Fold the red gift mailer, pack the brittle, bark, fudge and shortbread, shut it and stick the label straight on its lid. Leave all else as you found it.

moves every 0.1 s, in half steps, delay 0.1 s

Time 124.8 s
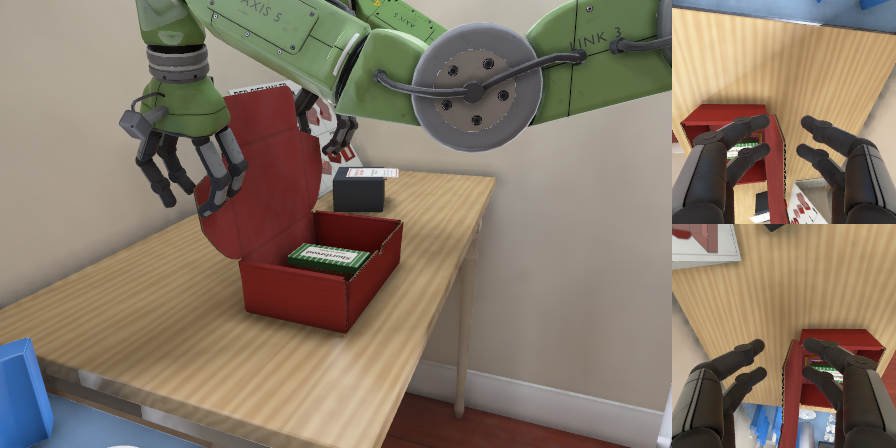C520 R492543470477597489588516455040t518472646i518528646m482528646r482472646e571515450 L459543397492597524408484535028t518524645i518479644m482479644r482521644e532510358

Rt500509499i500489498m500489498r500511498 Lt500502501i500497501m500497501r500504501
R502498499t500501500i500499500m500498500r500502500 L502500499r500509503
Rt500504499i500495499m500495499r500505499
R502500499t500499501i500502501m500502501r500498501 Lt500501501i500497502m500497502r500503502
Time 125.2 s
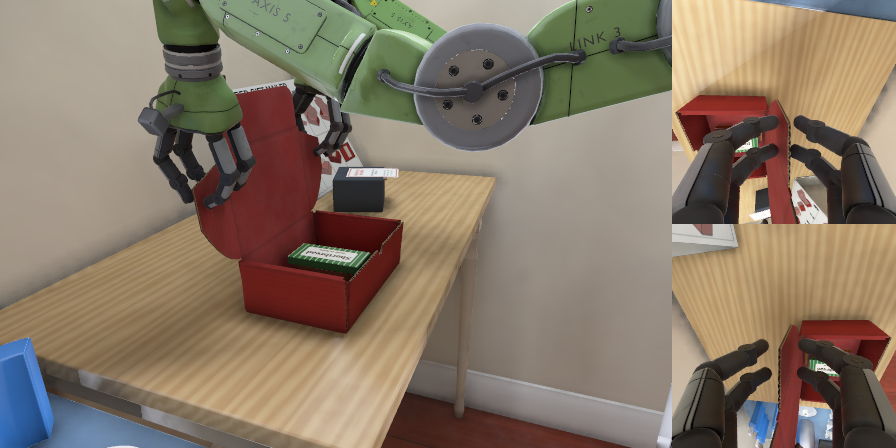C520 R490543466477597489588516455030t518477646i518522645m482522645r482478645e570515449 L461543401492597524408484535023t518522646i518482644m482482645r482518644e533510359

R504500498500502500500t500503501i500497501m500497501r500503501 Lt500495500i500503501m500504501r500496501
R504498498500504500500t500503501 L504498498500496500500t500495500m500504500r500496500
R506498498501506502500t500505500i500496500m500496500r500504500 L506498498500494500500t500495500i500504500m500505500r500495500
R506498498501508502500t500505500i500495500m500495500r500505500 L506498498500492500500t500495500i500505500m500505500r500495500
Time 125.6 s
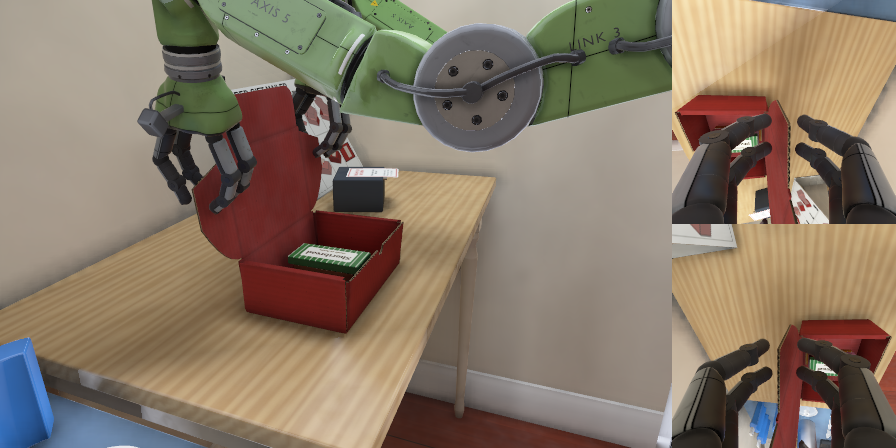C520 R490543466476597489587516454029t518478647i518522646m482521647r482479647e571516449 L461543401492597524407484534026t518521646i518479647m482479647r482521647e533510358

R507498497502510499500t500505500i500495500m500495500r500505500 L506498498500488500500t500495500i500505500m500505500r500495500
R507498495501514497500t500505500m500495500 L508498499497484499500t500495500i500505500m500505500r500495500
R513498490499530498500t500505500i500495500m500495500r500505500 L516498497497472499500t500495500i500505500m500505500r500495500
R520498485499548498500t500505500i500495500m500495500r500505500 L526496494498454501500t500495500i500505500m500505500r500495500
